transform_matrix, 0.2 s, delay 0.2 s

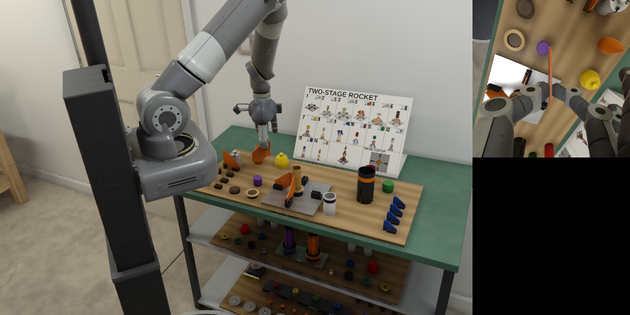R 435 285 187, 2 5 -100, 47 88 5, 0, tips 0 -13 175, 30 100 175, 0 8 178, -30 99 175. Base. Camera -65 -970 912, 26 83 -50, 94 -34 -9
matrix: -0.885 0.465 0.023 0.435 0.466 0.884 0.048 0.285 0.002 0.053 -0.999 0.187; gripper: 0.000; thumb: 0.000 -0.013 0.175; index: 0.030 0.100 0.175; middle: 0.000 0.008 0.178; ring: -0.030 0.099 0.175
base: 0.000 0.000 0.000

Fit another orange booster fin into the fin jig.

matrix: -0.190 0.980 0.066 0.479 0.982 0.188 0.025 0.240 0.012 0.070 -0.997 0.209; thumb: 0.000 -0.004 0.172; index: 0.030 0.099 0.175; middle: 0.000 -0.006 0.172
